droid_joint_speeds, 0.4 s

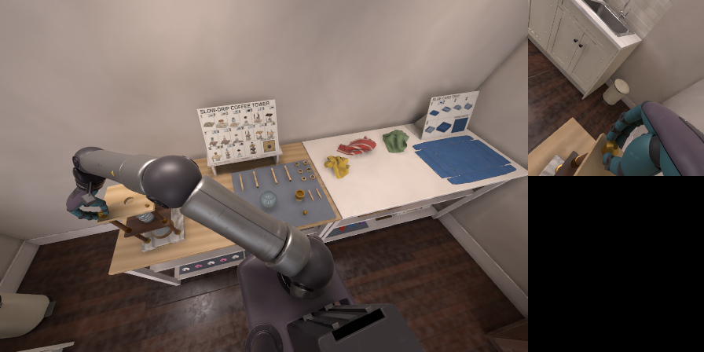R joints -51 57 -5 49 -139 -54 113, 448 592 346, 0 2 -100, -12 99 2, 15, tips 16 31 124, 23 60 125, 7 61 124, -10 43 56, -22 42 51. Torso joints 822. Base. Camera 13 134 919, 57 -19 -80, -32 -95 0

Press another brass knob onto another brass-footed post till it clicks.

[0.00, 0.01, 0.00, 0.01, 0.01, 0.01, -0.01, 0.82, -0.005, -0.056, 0.018, 0.003, 0.031, 0.009, 0.002, 0.024, 0.007, 0.000, 0.000, 0.000, 0.000, 0.000, 0.000, 0.000, 0.000, 0.000, 0.000]
